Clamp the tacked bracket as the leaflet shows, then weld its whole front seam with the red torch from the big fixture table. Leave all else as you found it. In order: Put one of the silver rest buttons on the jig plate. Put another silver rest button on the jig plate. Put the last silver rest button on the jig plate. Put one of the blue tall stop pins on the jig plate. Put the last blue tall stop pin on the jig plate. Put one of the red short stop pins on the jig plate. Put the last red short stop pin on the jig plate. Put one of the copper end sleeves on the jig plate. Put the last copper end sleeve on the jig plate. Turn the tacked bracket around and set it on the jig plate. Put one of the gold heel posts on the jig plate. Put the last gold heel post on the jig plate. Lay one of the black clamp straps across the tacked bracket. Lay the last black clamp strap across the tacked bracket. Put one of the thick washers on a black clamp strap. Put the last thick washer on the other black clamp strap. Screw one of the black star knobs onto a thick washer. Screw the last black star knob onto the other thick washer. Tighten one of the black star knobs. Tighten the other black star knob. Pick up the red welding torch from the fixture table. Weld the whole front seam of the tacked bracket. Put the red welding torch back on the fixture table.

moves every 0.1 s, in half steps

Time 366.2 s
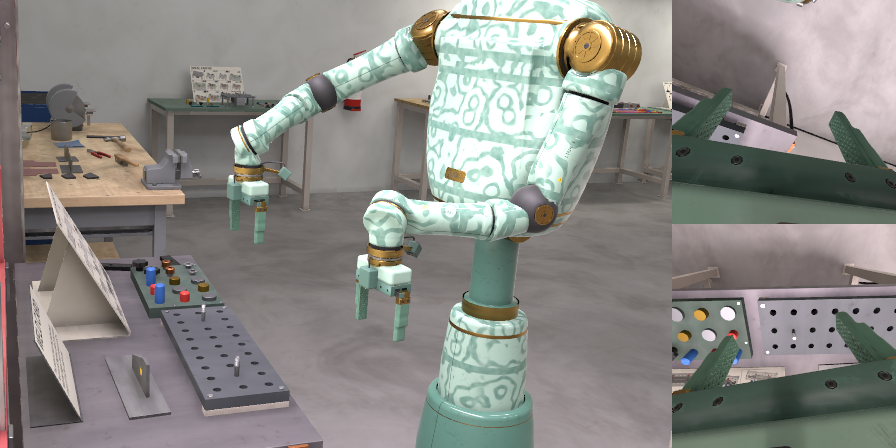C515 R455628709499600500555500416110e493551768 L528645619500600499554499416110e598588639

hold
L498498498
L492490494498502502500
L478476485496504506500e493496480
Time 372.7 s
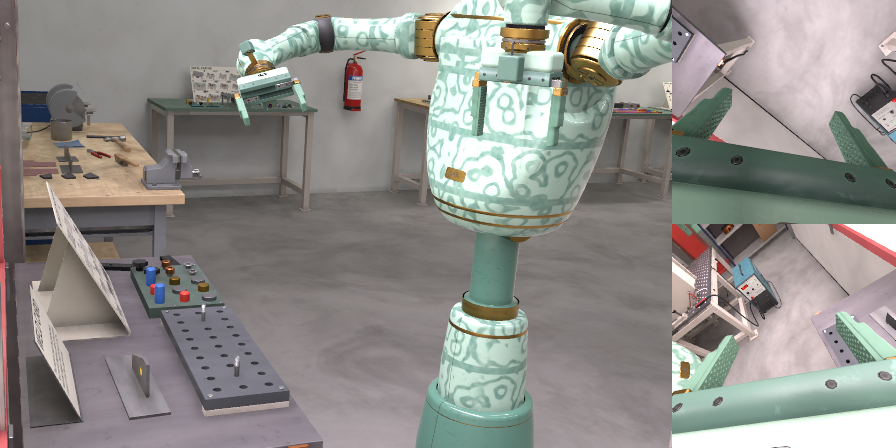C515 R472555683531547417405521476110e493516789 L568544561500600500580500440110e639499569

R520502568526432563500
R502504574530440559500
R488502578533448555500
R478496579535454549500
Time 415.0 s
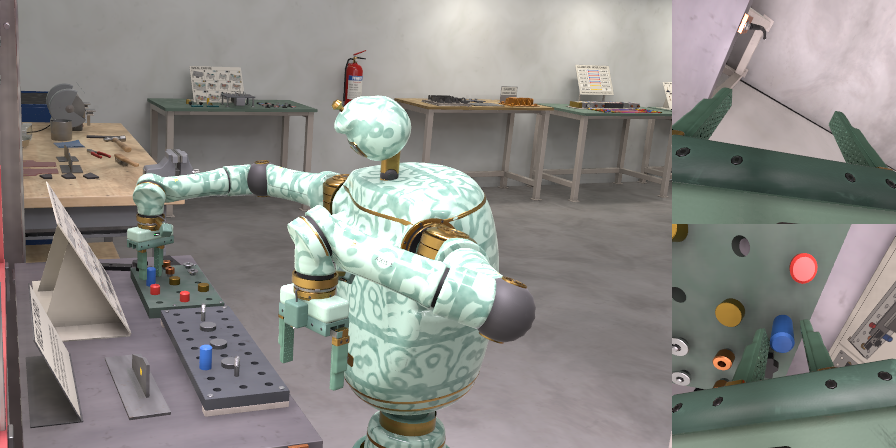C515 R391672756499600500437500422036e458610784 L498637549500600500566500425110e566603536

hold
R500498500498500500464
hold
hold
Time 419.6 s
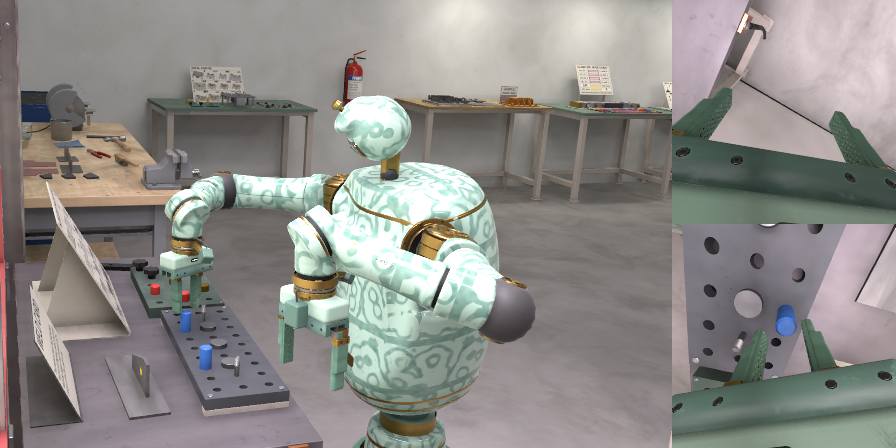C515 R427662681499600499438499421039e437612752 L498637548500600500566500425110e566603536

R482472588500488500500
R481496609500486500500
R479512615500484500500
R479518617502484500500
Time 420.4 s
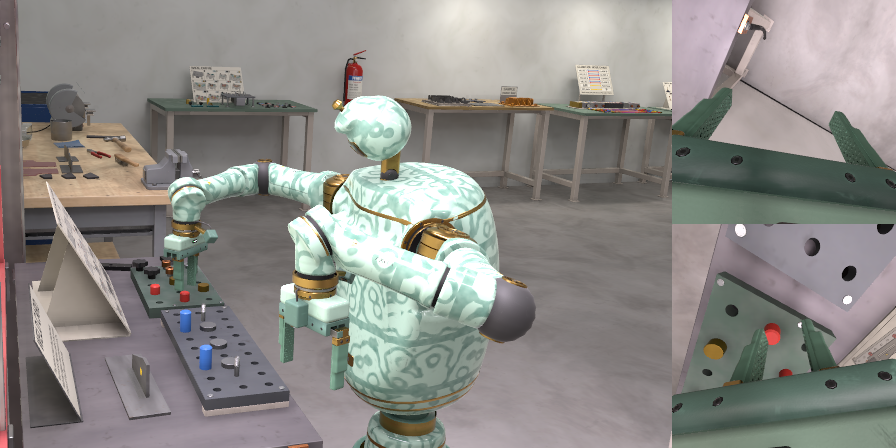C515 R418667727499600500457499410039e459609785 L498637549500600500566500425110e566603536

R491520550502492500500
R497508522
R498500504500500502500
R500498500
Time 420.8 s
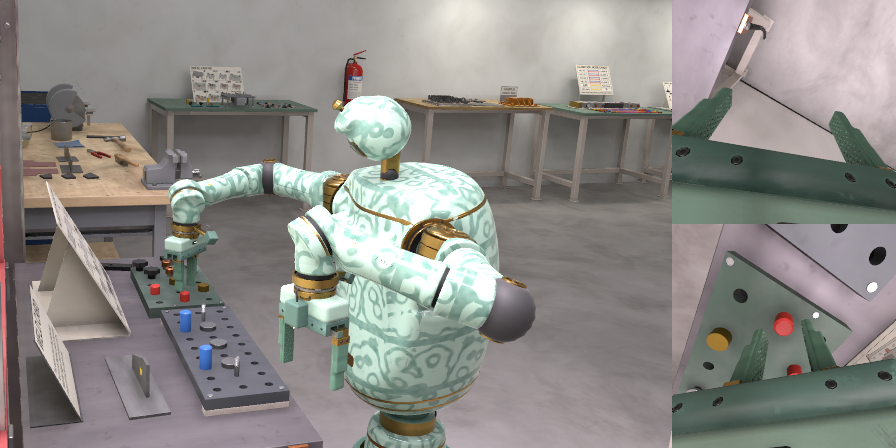C515 R417669731498600500460499408039e463609788 L498637549500600500566500425110e566603536

hold
hold
R500506500
R500516500500500498500
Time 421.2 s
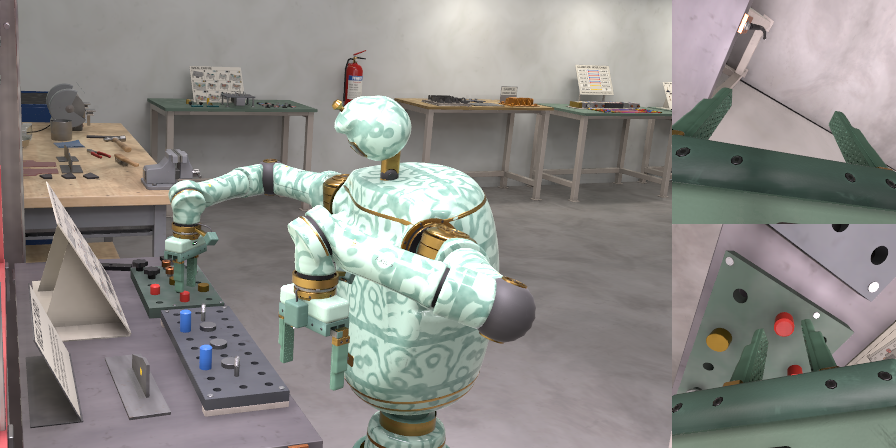C515 R417670731498600500460499409039e463610788 L498637549500600500566500425110e566603536

R500530500
R502540500
R502528500
R502510502498500500461
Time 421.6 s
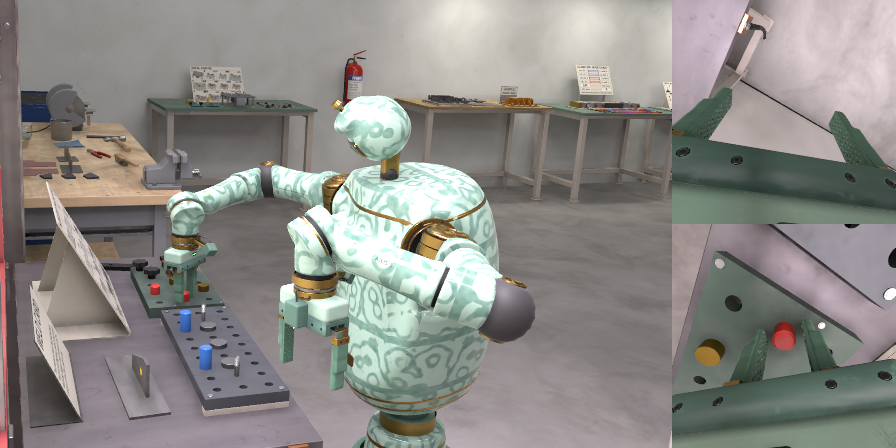C515 R417676731499600500460500409034e462611788 L498637549500600500566500425110e566603536

hold
hold
R500498500
R500494500
R500476500
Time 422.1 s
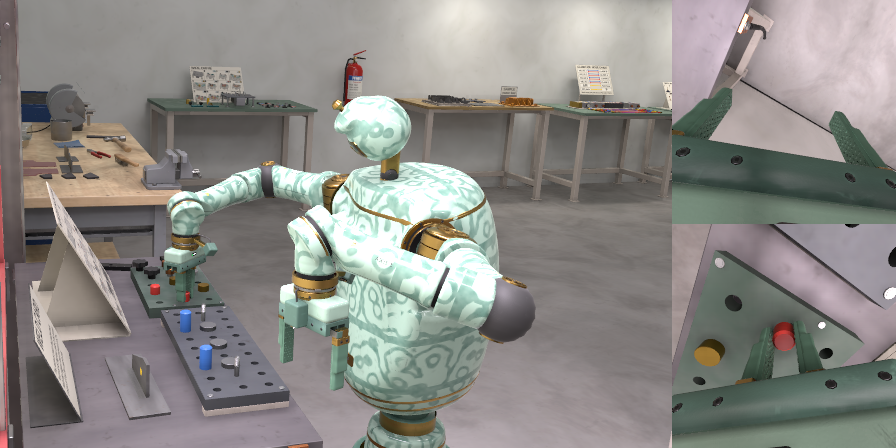C515 R417676731499600499460499409023e463611788 L498637549500600500566500425110e566603536

R504454496
R515440472
R531436445
R546446421
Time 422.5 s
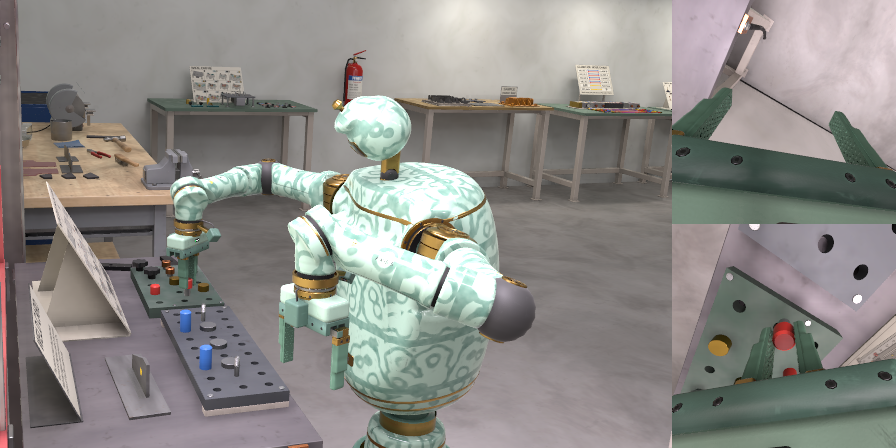C515 R420664726499600499459499409023e461609787 L498637549500600500566500425110e566603536

R556458405
R557464400
R557466400
R561476396
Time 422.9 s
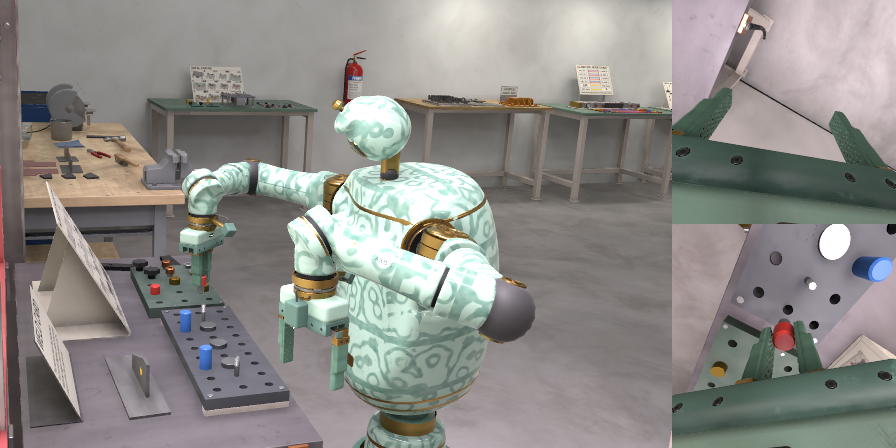C515 R432656705499600499459499409023e450608776 L498637549500600500566500425110e566603536

R561488394500500500500
R561502396
R561514394
R559520396
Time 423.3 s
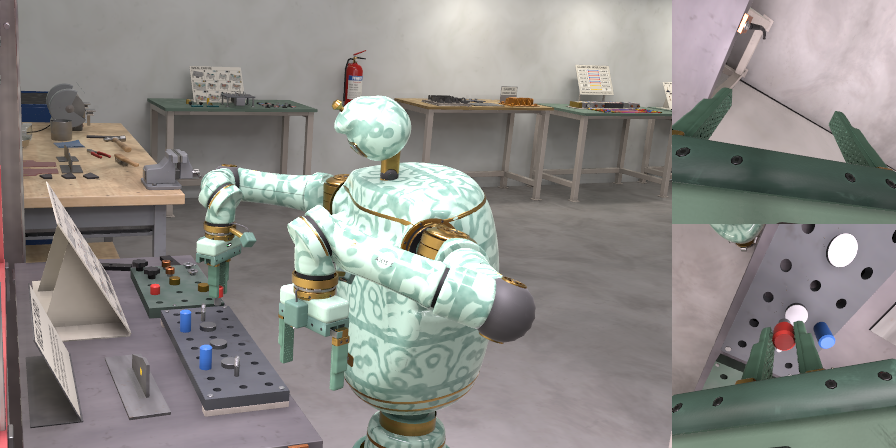C515 R445656683499600500459500409023e438609754 L498637549500600500566500425110e565603536

R561522394
R561520394
R563522394
R561522396498498500500
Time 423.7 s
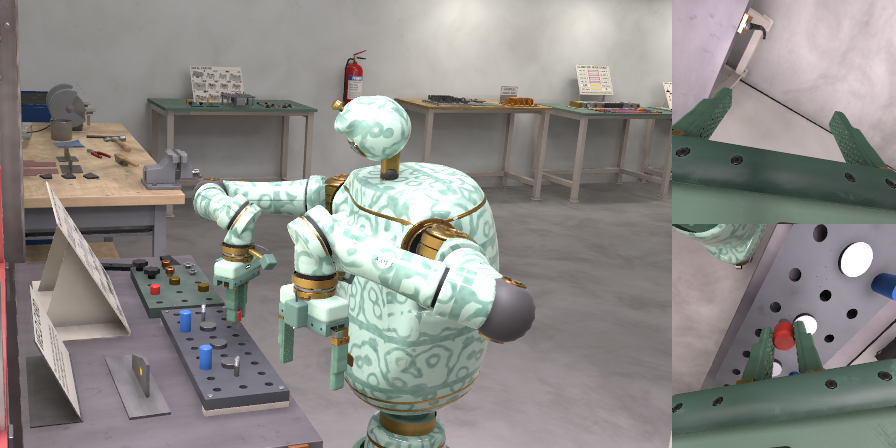C515 R458661660499600500459500409023e433613728 L498637549500600500566500425110e566603536

R559522398
R548522417
R534522439e516524434
R519514467
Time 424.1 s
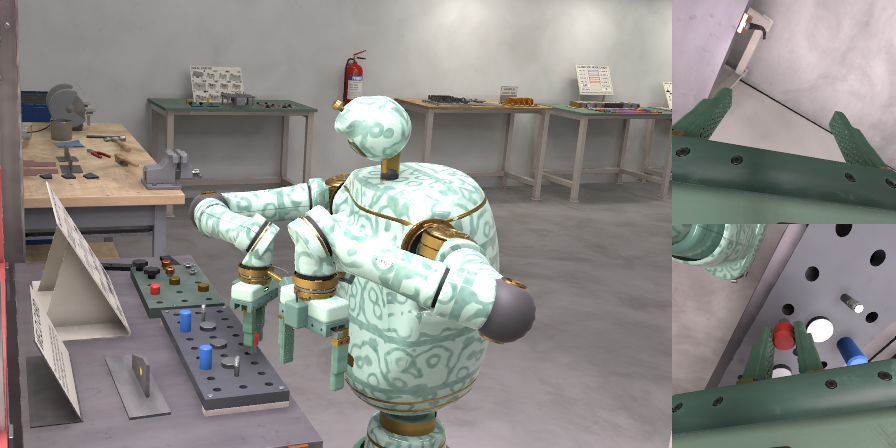C515 R468666642499600500460500408023e436617707 L498637549500600500566500425110e565603536

hold
hold
hold
R502506500
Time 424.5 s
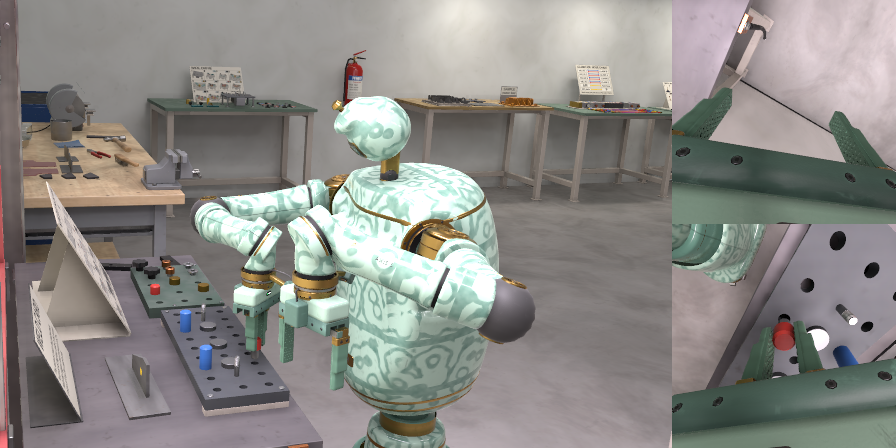C515 R469666641499600499460499408023e436618706 L498637549500600500566500425110e565603536

R502514498
R502518500
R500520500
R500526500
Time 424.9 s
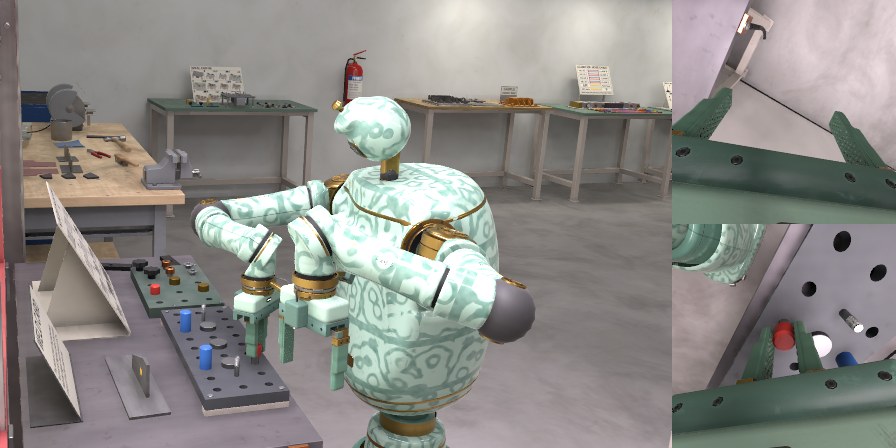C515 R469670641499600499460499408023e436620706 L498637549500600500566500425110e565603536

R502530500
R502520500
hold
hold
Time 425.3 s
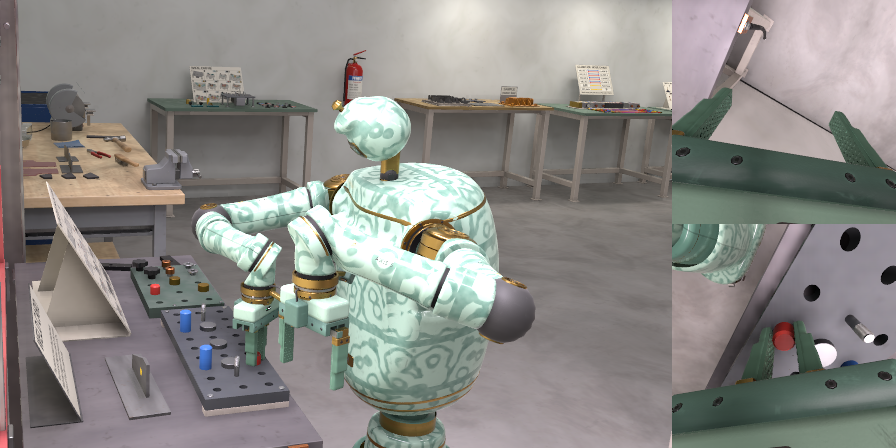C515 R469674641499600499460499408023e437622706 L498637549500600500566500425110e565603536

R500502500500500500513
hold
hold
hold
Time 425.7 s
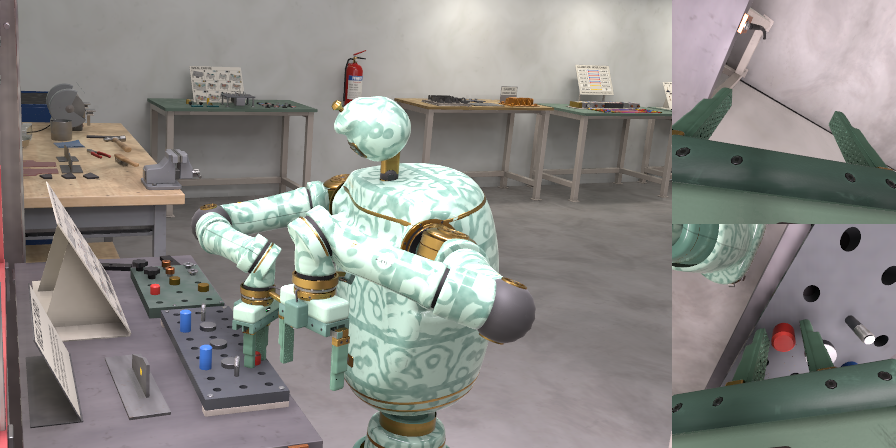C515 R469675640499600499460499408036e437622706 L498637549500600500566500425110e566603536

R502484500
R500456500
R487444520
R461454555500500500503e482474563
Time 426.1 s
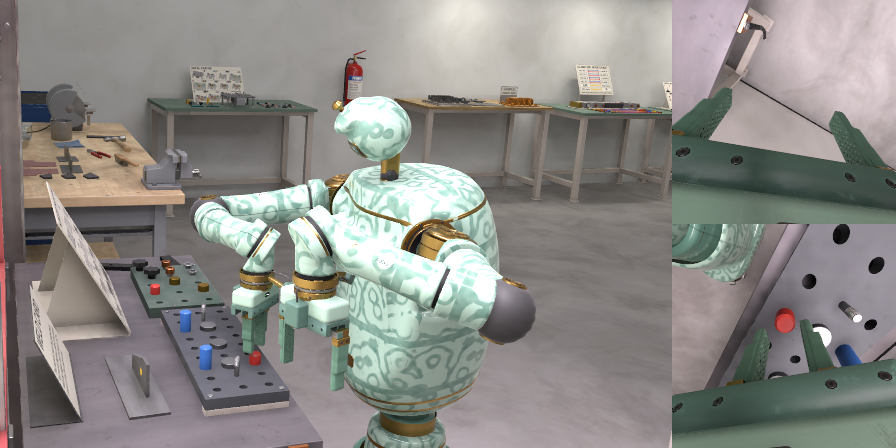C515 R467666643499600499460499408037e436618707 L498637548500600500566500425110e565603536

R440470584e481482599
R431484598e487484616
R431490602e497484620
R431492602e505484624
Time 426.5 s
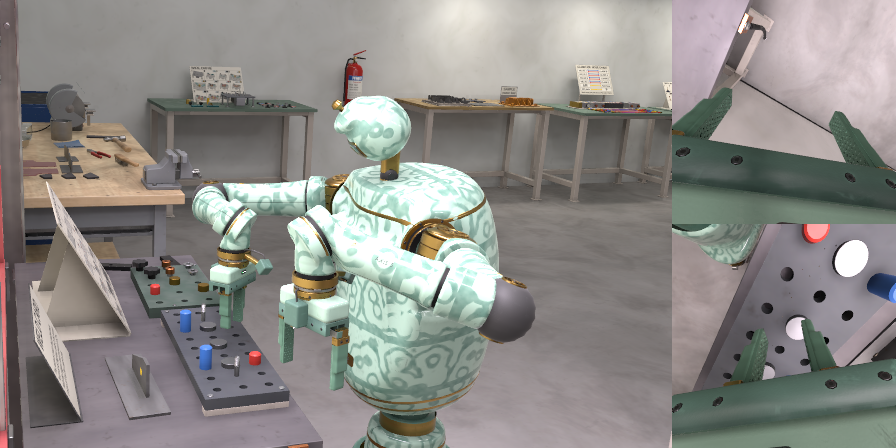C515 R452663664499600498460498408039e433614731 L498637549500600500566500425110e566603536

R429490600e515482618
R427488600e525480611
R429490602e533480603
R431494600e539484597
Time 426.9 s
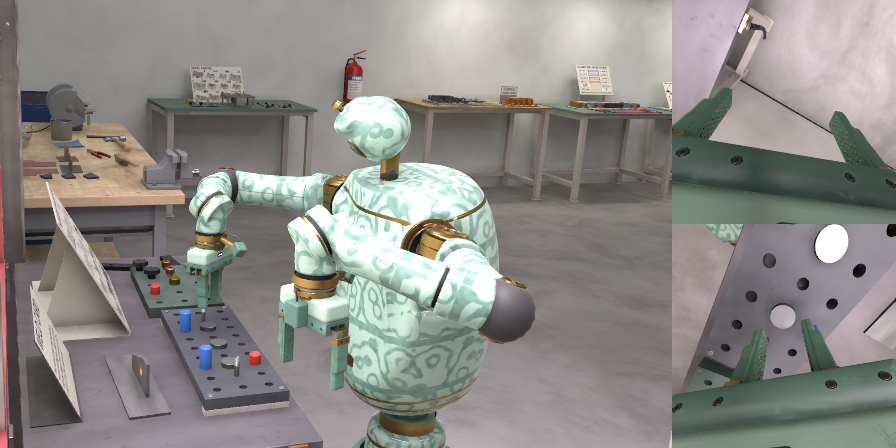C515 R437661685499600499460498408039e438610756 L498637549500600500566500425110e566603536

R429500600
R429506602
R429512602
R429514600
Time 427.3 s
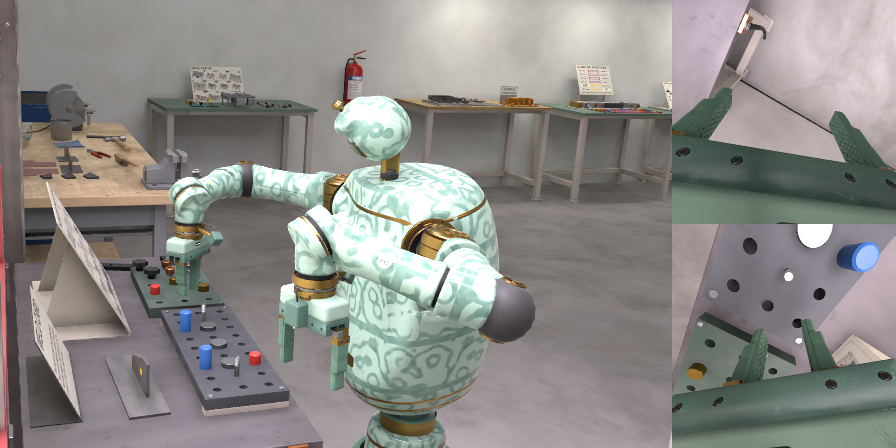C515 R422662706499600499460499408039e448609773 L498637549500600500566500425110e566603536

R429514598
R429514600
R429516602
R429516602502502502500
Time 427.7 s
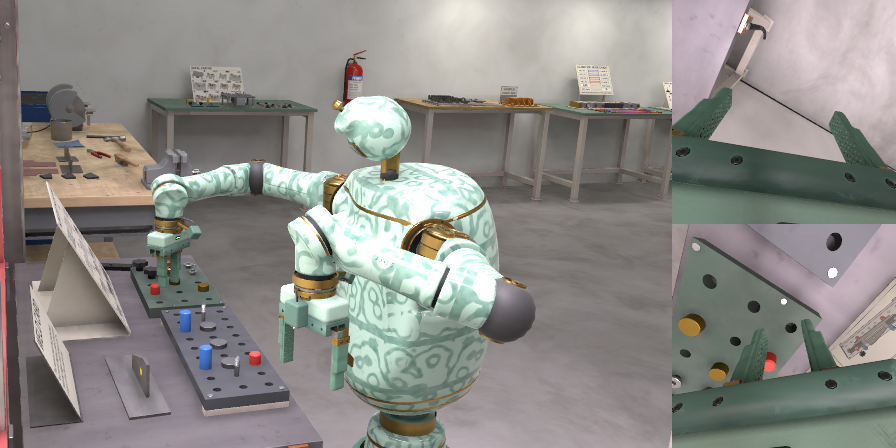C515 R407665728499600499460499408039e455609782 L498637549500600500566500425110e566603536

R436516590
R448518571
R467516547
R487508520
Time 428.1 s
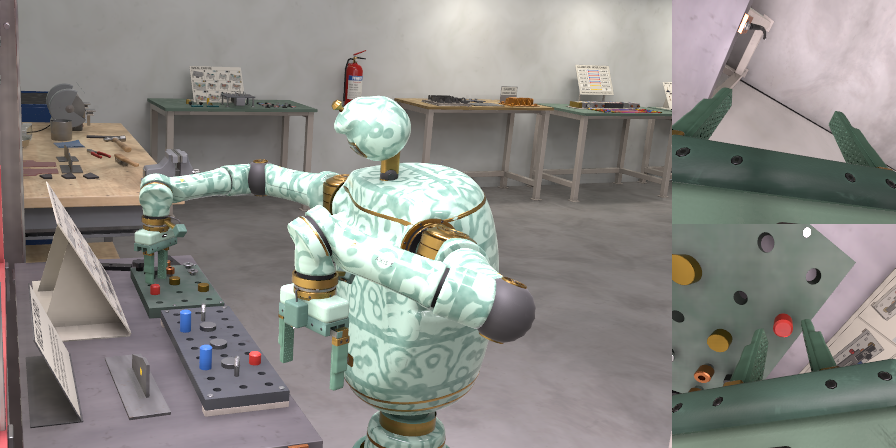C515 R398668741499600499459499409039e457609783 L498637549500600500566500425110e566603536

hold
hold
R500508502
R498518502502498500500
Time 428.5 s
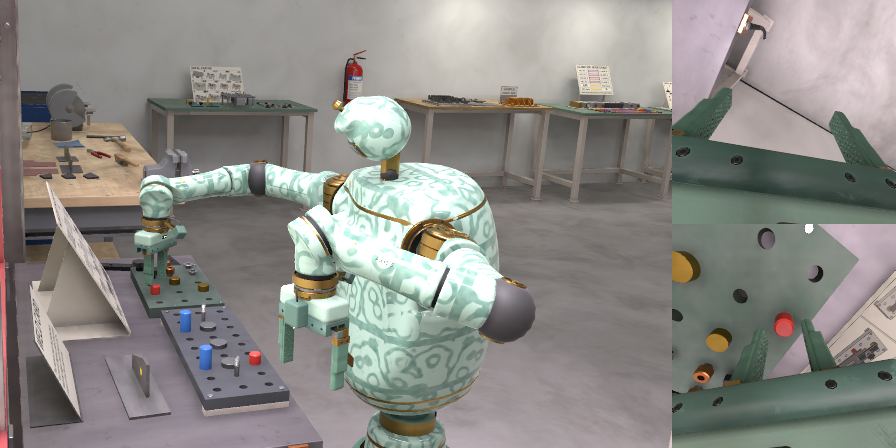C515 R397670741499600500460500409039e457610783 L498637549500600500566500425110e566603536

R500532502
R500540500
R500528500
hold
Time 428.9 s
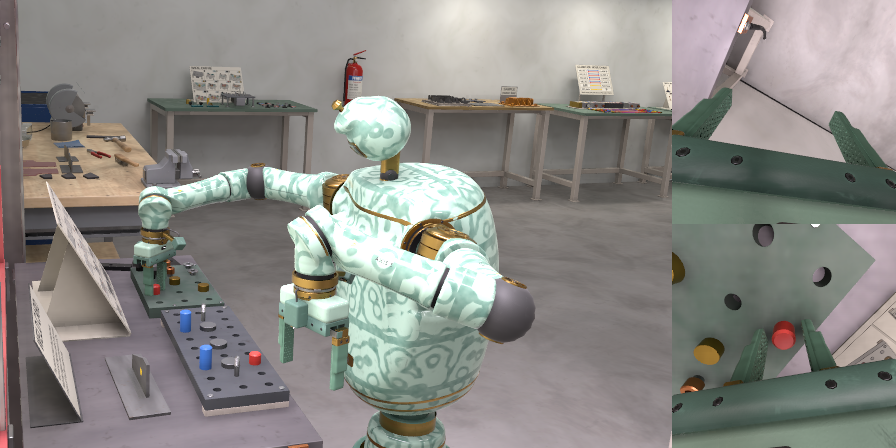C515 R397676741499600501460500408039e456612783 L498637549500600500566500425110e566603536

hold
R502498500500500500461
hold
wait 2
R500496500
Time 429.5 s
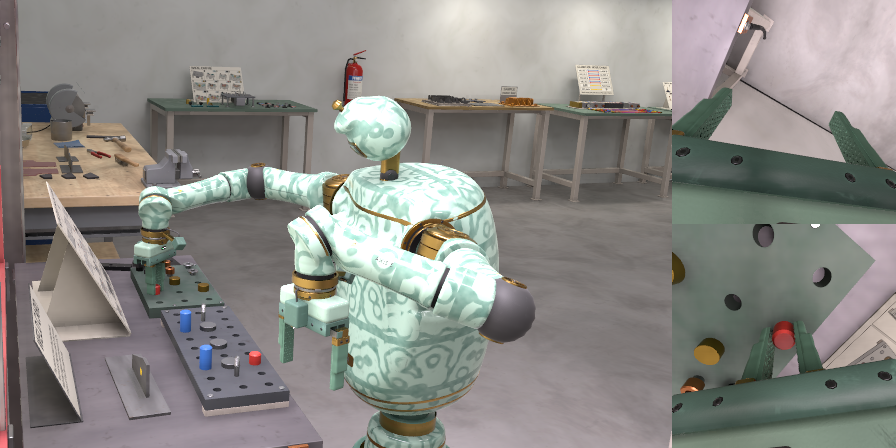C515 R397676741499600501460500408023e456612783 L498637549500600500566500425110e566603536

R500476500
R504456496
R523446477
R547450455
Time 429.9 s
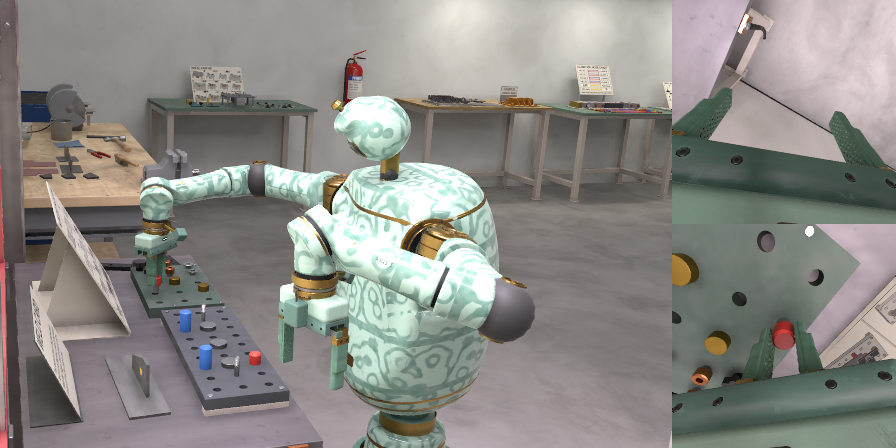C515 R399669739499600501460500408023e457610783 L498637549500600500566500425110e566603536

R566468436
R578482424
R584488418498500498500
R584488418
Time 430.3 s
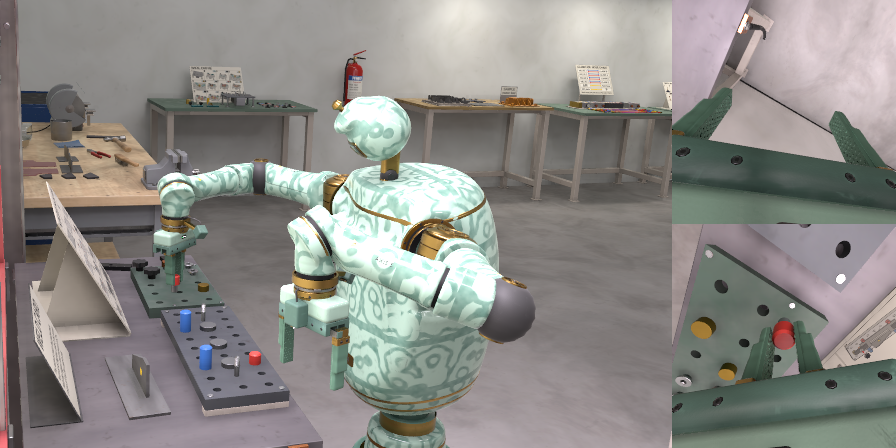C515 R414664724498600501460500408023e457609783 L498637549500600500566500425110e566603536

R586486418
R582486420
R582488420
R584490418
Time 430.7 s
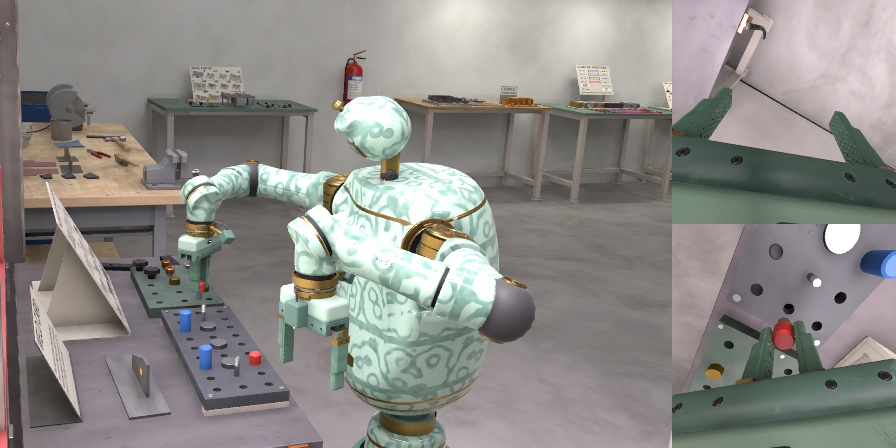C515 R431661706498600500460500408023e451609777 L498637549500600500566500425110e565603536

R584506420e456506439
R578522424498500500500
R562528438
R547526455
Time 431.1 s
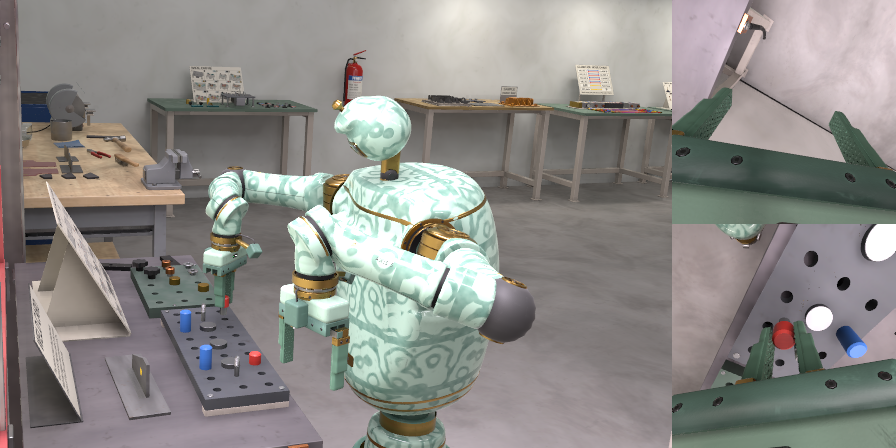C515 R447664691498600500460499408023e442612763 L498637549500600500566500425110e566603536

R527514475
R510504492
hold
hold
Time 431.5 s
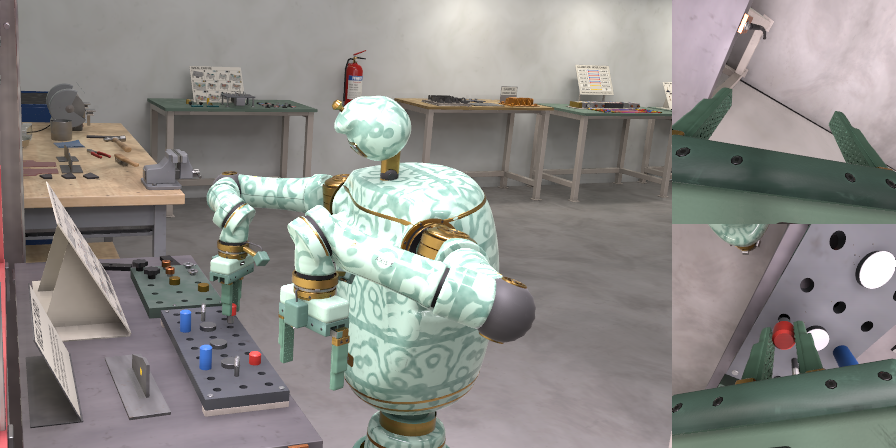C515 R450666688499600499460499408023e440614760 L498637549500600500566500425110e566603536

R502506500
R502512500
R502516500
R500520500
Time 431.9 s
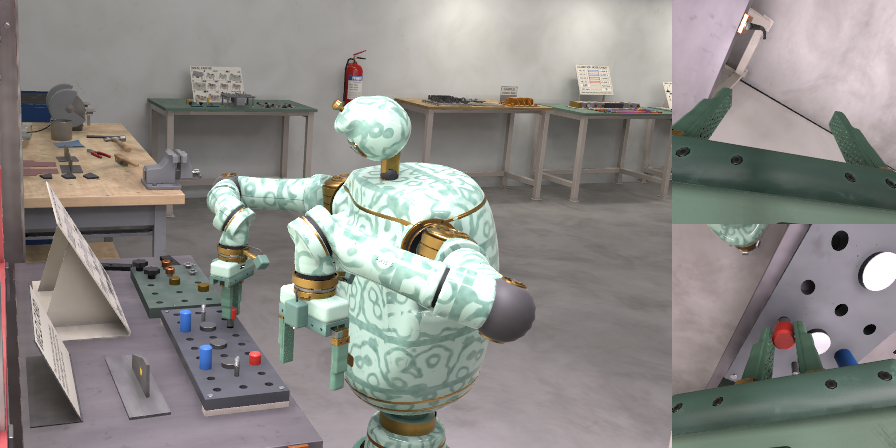C515 R450669687499600499460499408023e440615760 L498637549500600500566500425110e566603536

R500526500
R502532500
R502520500
hold
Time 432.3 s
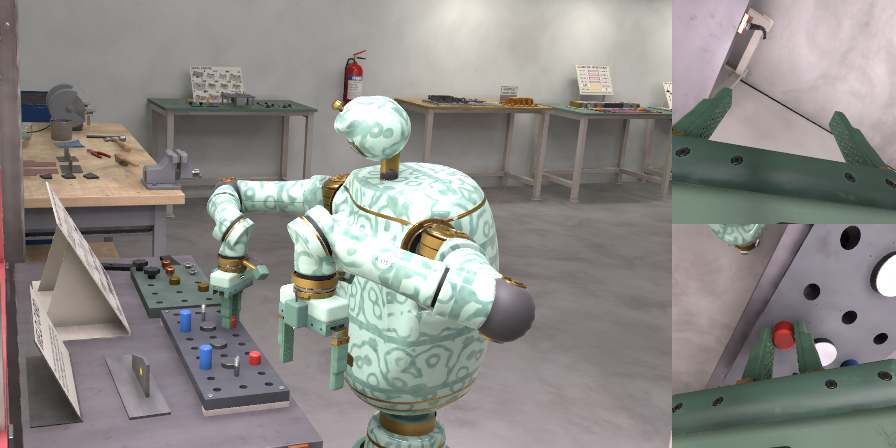C515 R450674687499600499460499408023e441618760 L498637549500600500566500425110e566603536

hold
R502502500500500498513
hold
hold
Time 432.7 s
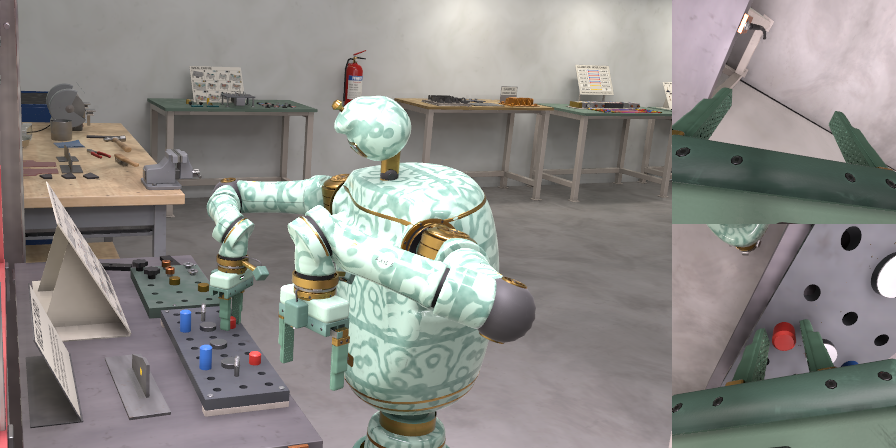C515 R450675687499600500460499408036e441618759 L498637549500600500566500425110e566603536

hold
R500484500
R500460500
R489448520500504502503
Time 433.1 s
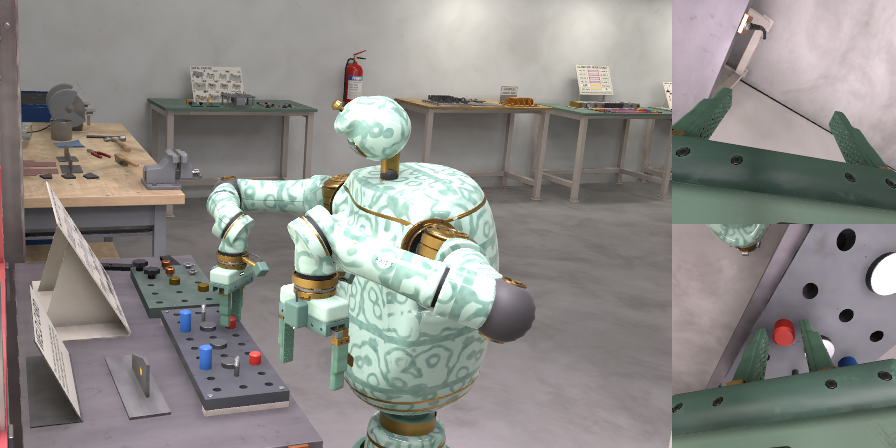C515 R450671687499600499460499408036e440616760 L498637549500600500566500425110e566603536

R471452553500508500500
R456468581500512500500
R447484597500514500500
R445496601500514500500
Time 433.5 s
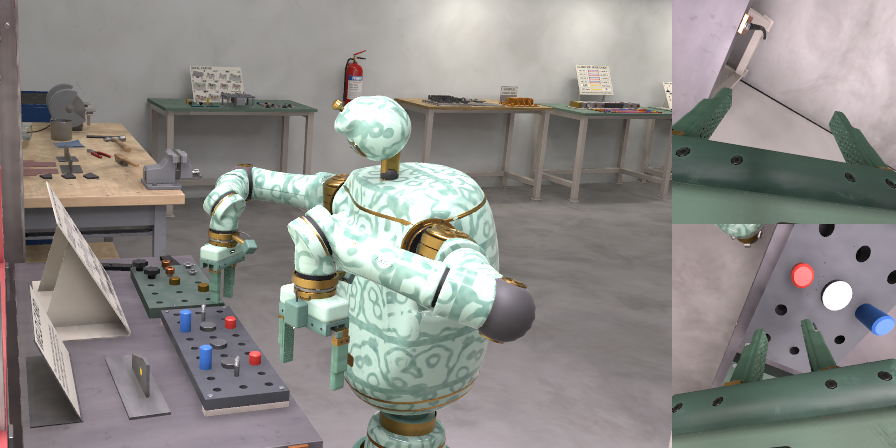C515 R442663703499600499453498412039e450610776 L498637549500600500566500425110e566603536

R445500601500514500500
R445502601502514500500
R443502604502516500500
R443502606502516500500
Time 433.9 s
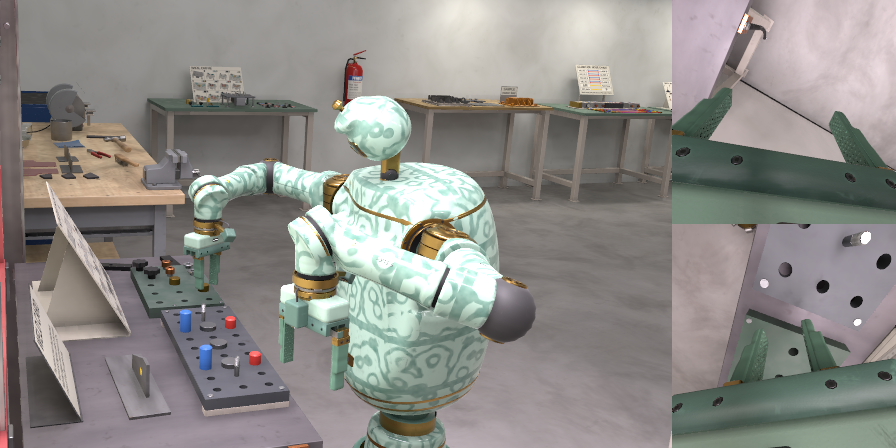C515 R430664725499600499444499417039e464609789 L498637549500600500566500425110e566603536

R443502604502516500500
R443502604502516500500
R441504604502516502500
R443504604502514502500
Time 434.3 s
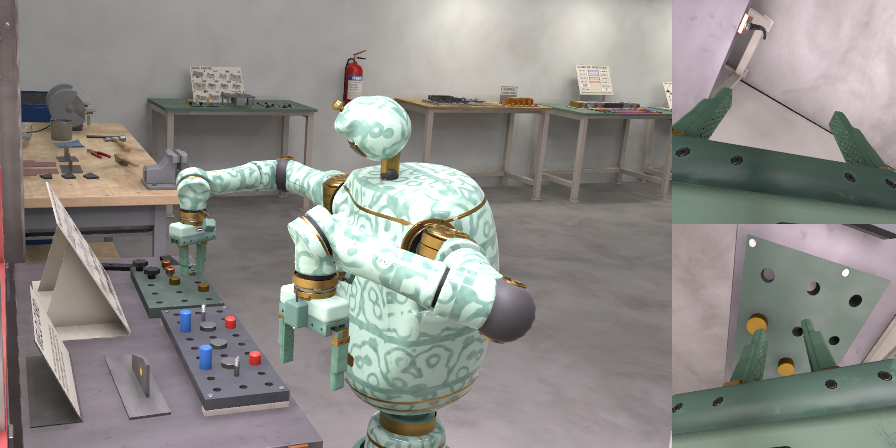C515 R418664747500600499434499425039e473608795 L498637549500600500566500425110e566603536

R443502606502514500500
R443502604500516500500
R441504604502516502500
R441506602502514502500
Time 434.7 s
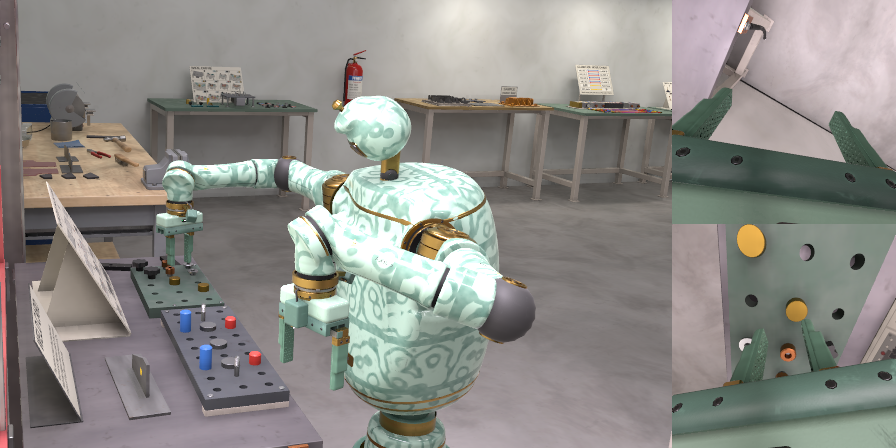C515 R406665769500600499426499432039e474608796 L498637549500600500566500425110e566603536

R441510604502516502500
R448514591502514500500
R460518571502510500500
R475514547502506502500
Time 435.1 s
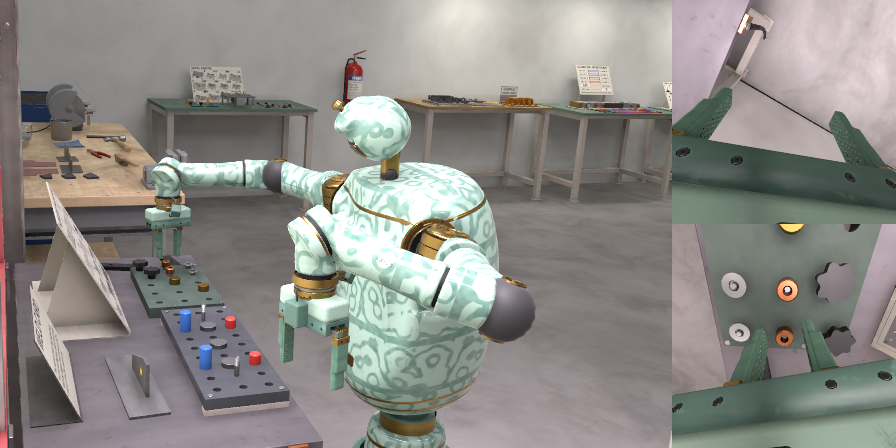C515 R395667788500600498420499440039e468609792 L498637549500600500566500425110e566603536

R489508520
hold
hold
R500500500
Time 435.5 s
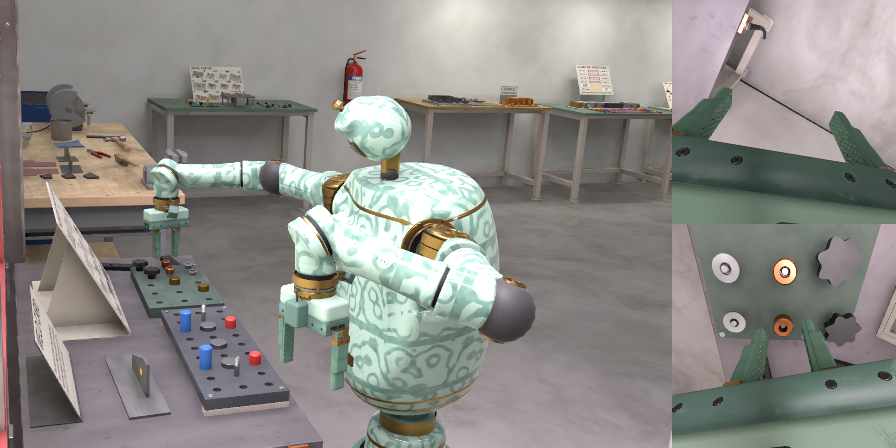C515 R394668790499600499420499441039e467610791 L498637549500600500566500425110e566603536

R500504502502502500500
R502512502
R502522500502500500500
R502530500
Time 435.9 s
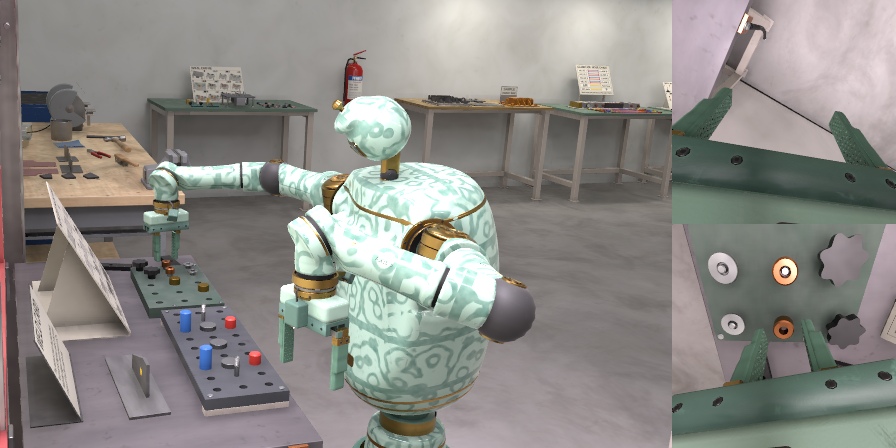C515 R394671791499600500419500441039e467610791 L498637549500600500566500425110e566603536

R500526500
hold
R502502500500500500461
hold
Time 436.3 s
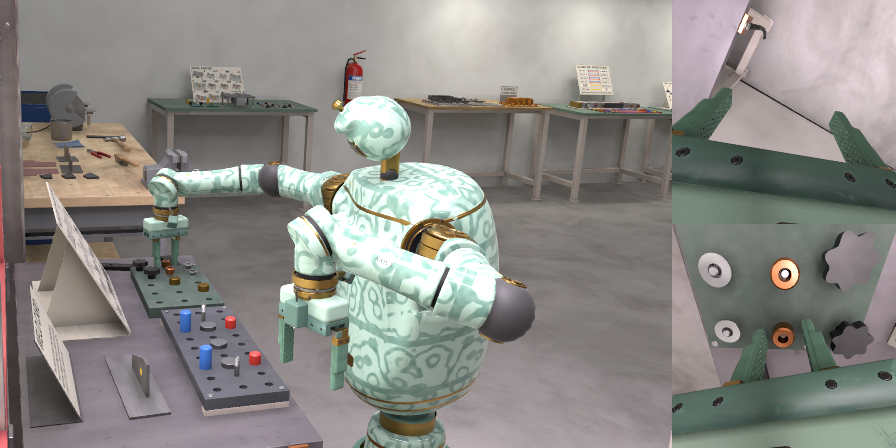C515 R394674791499600501419500441028e467611791 L498637549500600500566500425110e566603536

hold
hold
R500490500
R500474500
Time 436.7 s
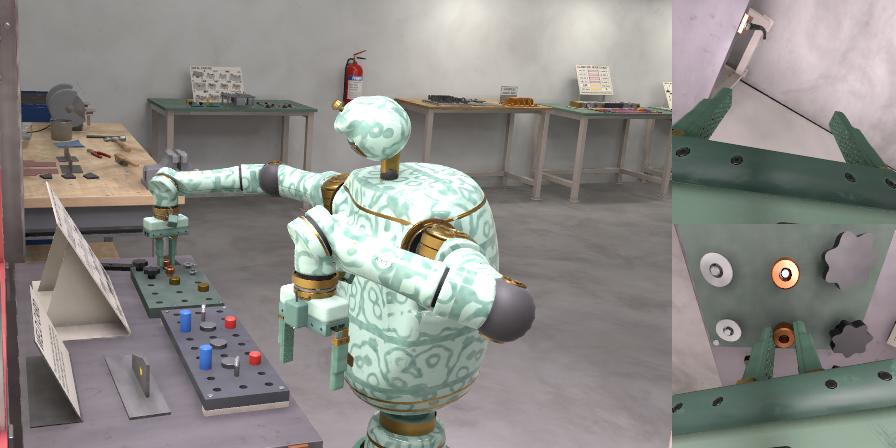C515 R394673791499600501419500441022e467611791 L498637549500600500566500425110e566603536

R507460480
R523456445
R536464413
R545478395
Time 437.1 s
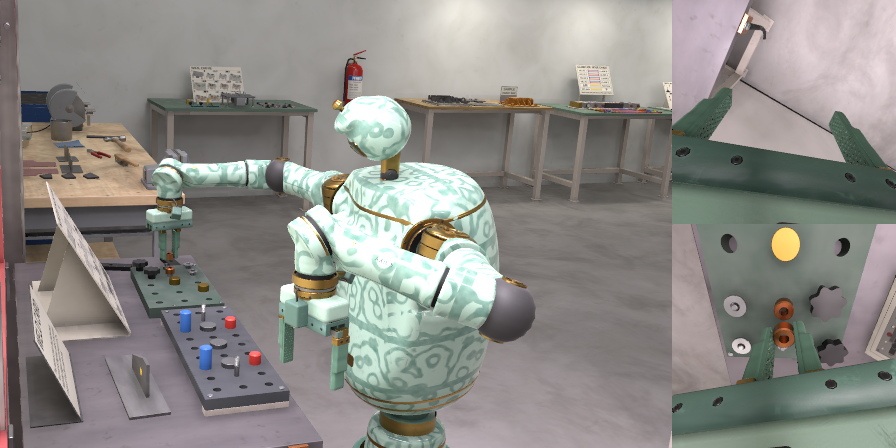C515 R399665777499600501419500441022e470609793 L498637549500600500566500425110e566603536

R549488385
R551490383
R551490381
R549492383
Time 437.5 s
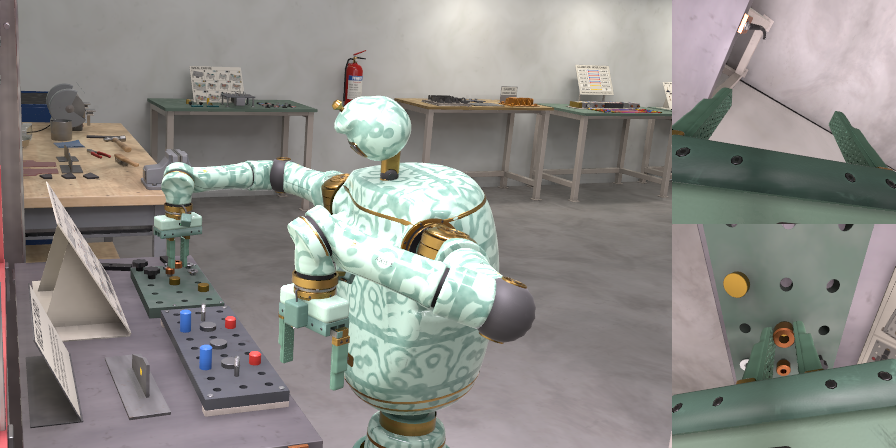C515 R409663753499600501419500441022e471609794 L498637549500600500566500425110e566603536

R549492383e470496483
R551492383
R549490383
R549492383
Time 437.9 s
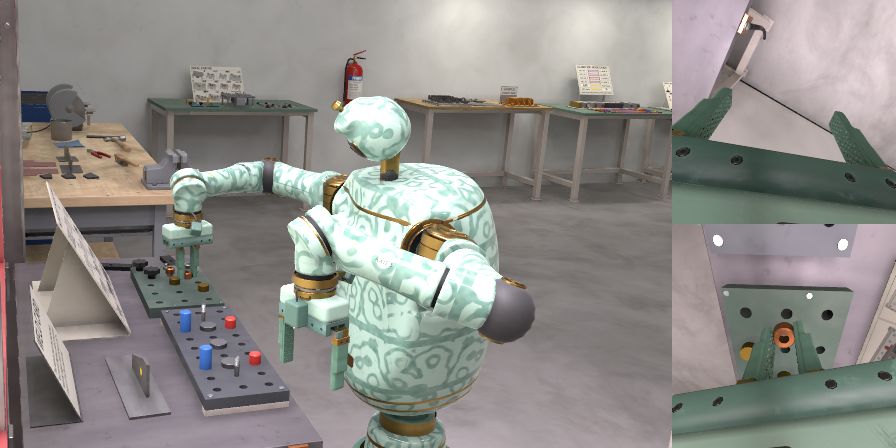C515 R420662728499600501419500441022e463609788 L498637549500600500566500425110e565603536

R549490383
R551490381
R551492381
R549494383
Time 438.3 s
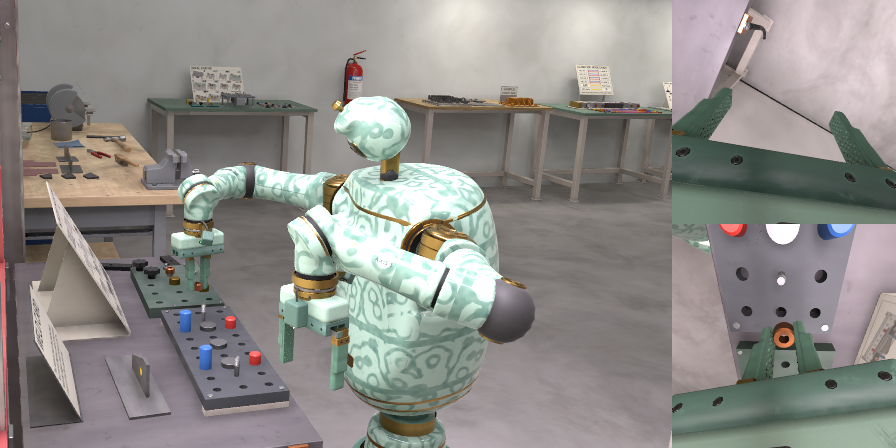C515 R430660703499600501419500441022e449610775 L498637549500600500566500425110e565603536

R549496383
R547498385
R549498383
R549498381
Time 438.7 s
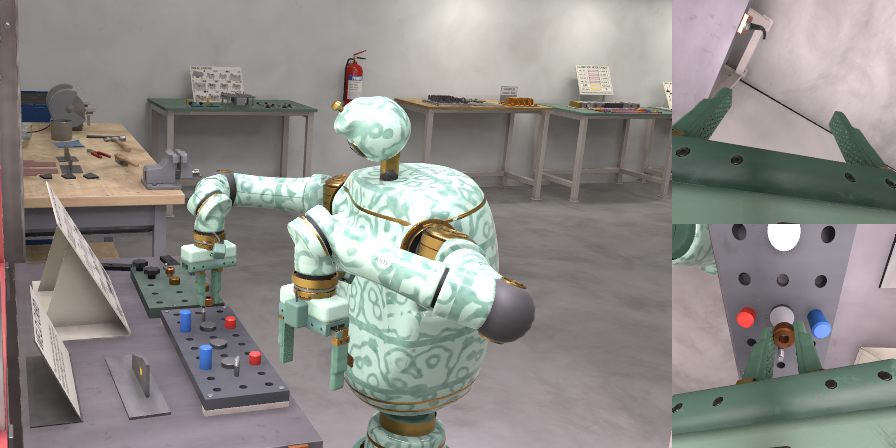C515 R440659678499600501419500441022e437612753 L498637549500600500566500425110e565603536

R549500381
R549500383
R551500383
R551500383
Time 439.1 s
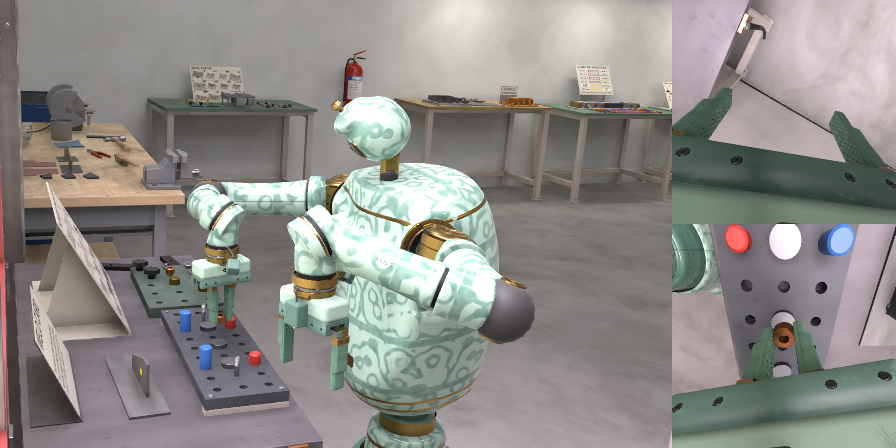C515 R450659653500600501419500441022e433612726 L498637549500600500566500425110e565603536

R549500383496498500500e515508378
R549500379e527508377
R543504393e531506393
R536512417e530508419
